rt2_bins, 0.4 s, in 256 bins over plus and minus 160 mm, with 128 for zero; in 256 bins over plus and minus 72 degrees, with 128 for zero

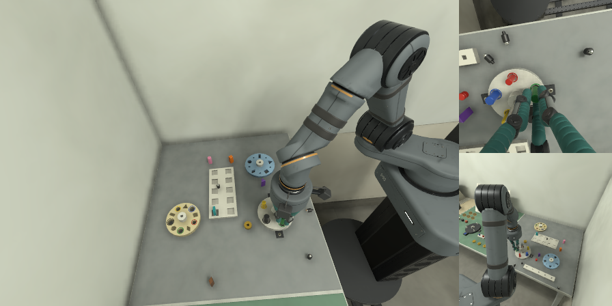R 470 45 53, 0 0 -100, -57 82 -1, 14. Base. Camera 597 338 711, 3 -67 -74, -100 5 -9

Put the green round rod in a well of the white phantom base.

0 128 128 119 128 128 128 237 128 128 128
